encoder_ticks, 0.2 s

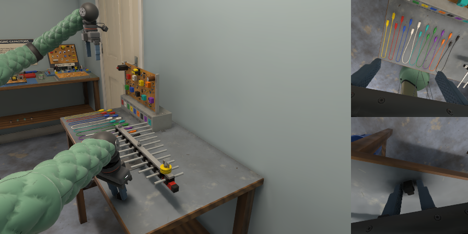R joints 97 50 -110 128 -103 63 30, 624 -134 21, 15 19 -97, -77 64 0, 30. L joints 129 88 -97 122 109 -116 66, 492 535 368, 0 0 -100, 47 -88 0, 110. Torso joints 550. Camera 674 -834 577, 17 91 -38, 98 -17 3
3151,2622,797,3499,879,2766,2385,30,3520,3051,942,3441,3290,729,2803,110,550

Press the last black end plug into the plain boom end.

3152,2619,788,3496,875,2759,2387,30,3519,3053,941,3443,3289,731,2802,110,552
